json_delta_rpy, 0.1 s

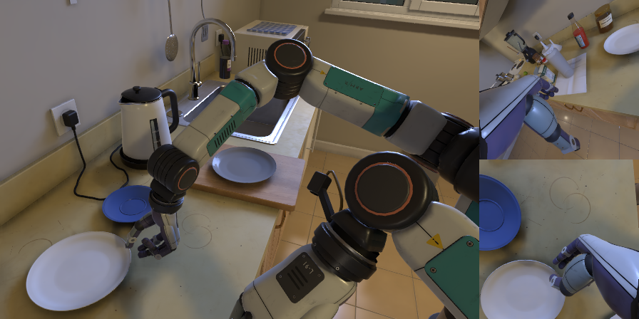R 620 -389 961, 78 -14 -62, -61 11 -79, 19, tips 14 31 122, 23 64 123, 7 64 122, -8 31 78, -18 32 70. L 518 -42 1122, 0 0 -100, -100 0 0, 93, tips 15 10 122, 21 -103 119, 4 -105 123, -13 -106 119, -28 -102 98. Camera 655 115 1500, -39 -74 -55, -90 44 5

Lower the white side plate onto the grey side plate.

{"right": {"position": {"x": 3.5, "y": -0.4, "z": -9.9}, "grip": 0.21}}
